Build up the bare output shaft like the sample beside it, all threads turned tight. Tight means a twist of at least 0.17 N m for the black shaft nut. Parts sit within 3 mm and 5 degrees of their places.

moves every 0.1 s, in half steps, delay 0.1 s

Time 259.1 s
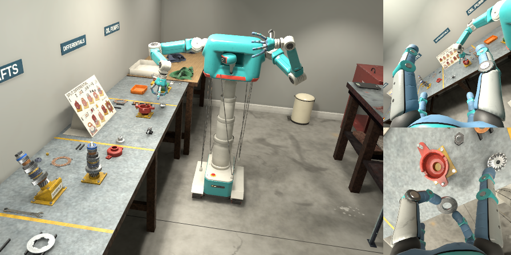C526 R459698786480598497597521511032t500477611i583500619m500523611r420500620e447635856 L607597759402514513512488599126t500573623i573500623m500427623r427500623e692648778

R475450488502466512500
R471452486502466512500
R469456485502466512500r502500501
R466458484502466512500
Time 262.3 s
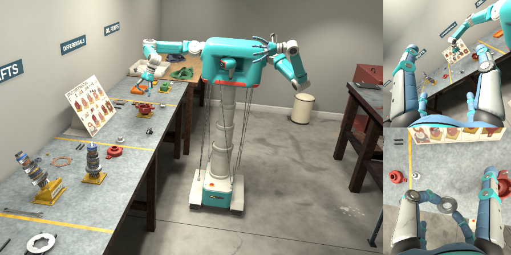C526 R438678739467593483572536560032t500477612i585500617m500523611r424500622e440623819 L601597720402514513512488599126t500573623i573500623m500427623r427500623e687648739

B565500500
B568500500
B570500500
B571500500
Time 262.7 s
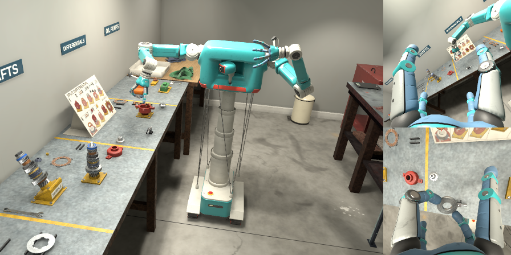C526 R433678711467593483572536560032t500477612i585500617m500523611r424500622e435623791 L597597691402514513512488599126t500573623i573500623m500427623r427500623e682648711

B572500500
B573500500
B572500500
B572500500
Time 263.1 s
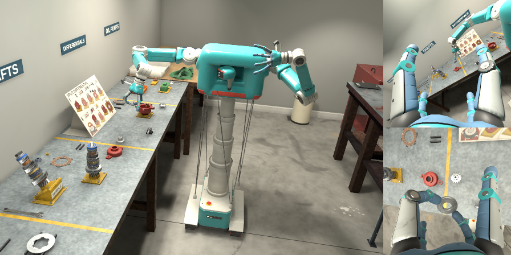C526 R429678679467593483572536560032t500477612i585500617m500523611r424500622e431623759 L592597660402514513512488599126t500573623i573500623m500427623r427500623e678648679

B571500500
B569500500
Rt500514491i499500500m500480488r501500500 B567500500
B564500500
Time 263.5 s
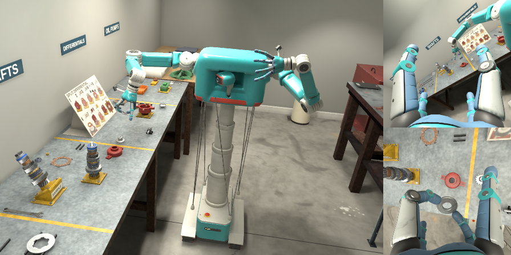C526 R424678648467593483572536560032t500477612i585500617m500523611r424500622e426623728 L587597629402514513512488599126t500573623i573500623m500427623r427500623e673648648

B561500500
B559500500
B554500500
B550500500
